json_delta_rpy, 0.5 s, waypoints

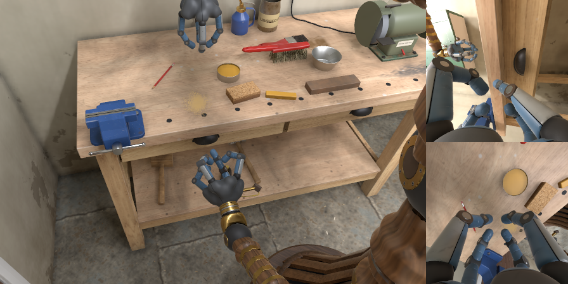R 749 -325 323, 0 -1 -100, -62 79 -1, 34, tips 0 -27 178, 26 0 179, 0 27 179, -26 0 179. L 552 -85 105, 70 -68 21, -34 -57 -75, 14, tips 0 0 179, 34 0 132, 0 -34 133, -34 0 132. Camera 208 533 969, 32 -58 -75, -86 -51 2

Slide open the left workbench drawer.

{"right": {"position": {"x": 0.0, "y": 0.1, "z": -1.2}, "rotation": {"roll": 0.1, "pitch": 0.2, "yaw": 0.0}, "thumb": {"thumb_x": 0.0, "thumb_y": 0.1, "thumb_z": 0.0}, "index": {"index_x": 0.0, "index_y": 0.0, "index_z": -0.1}, "middle": {"middle_x": 0.0, "middle_y": -0.2, "middle_z": -0.2}, "ring": {"ring_x": 0.0, "ring_y": 0.0, "ring_z": -0.1}}, "left": {"position": {"x": -0.3, "y": 0.8, "z": -37.6}, "rotation": {"roll": 0.0, "pitch": 0.1, "yaw": 0.0}, "index": {"index_x": 0.3, "index_y": -0.1, "index_z": 0.8}, "middle": {"middle_x": 0.0, "middle_y": -0.4, "middle_z": 0.0}, "ring": {"ring_x": -0.1, "ring_y": 0.0, "ring_z": -0.1}}}
